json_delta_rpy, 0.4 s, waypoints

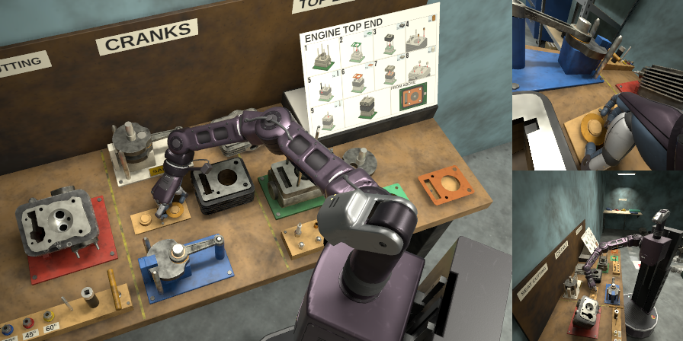R 534 -185 14, -16 4 -99, 25 97 0, 31, tips 13 10 91, 13 70 91, 5 37 63, -8 33 56, -17 33 50. Base. Camera 103 353 1210, 20 -52 -83, -91 -42 4

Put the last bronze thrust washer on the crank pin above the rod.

{"arm": {"position": {"x": 0.1, "y": -0.1, "z": 0.1}, "grip": 0.30, "thumb": {"thumb_x": 0.2, "thumb_y": 5.1, "thumb_z": -0.8}, "index": {"index_x": 0.0, "index_y": -5.0, "index_z": 0.0}, "middle": {"middle_x": 0.0, "middle_y": 0.0, "middle_z": -2.0}, "ring": {"ring_x": 0.0, "ring_y": 0.0, "ring_z": -2.0}, "little": {"little_x": -0.6, "little_y": 0.0, "little_z": -0.3}}}
